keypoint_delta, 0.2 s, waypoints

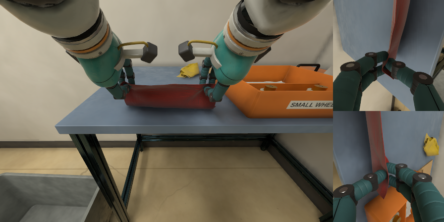R 102 107 291, 0 70 72, -1 -72 70, 0, tips 0 -12 144, 12 1 146, -12 2 147. L -98 108 287, -1 69 72, 1 72 -69, 0, tips 0 2 146, 12 -8 148, -12 -7 146. Base. Head 0 32. Camera 200, 0 53 85, 100 0 0

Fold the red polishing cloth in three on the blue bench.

R499453532501508489501510491t500510496i500488494m500489494 L498453533500509489500511490t500485492i500516493m500511495 B500500500 E501500
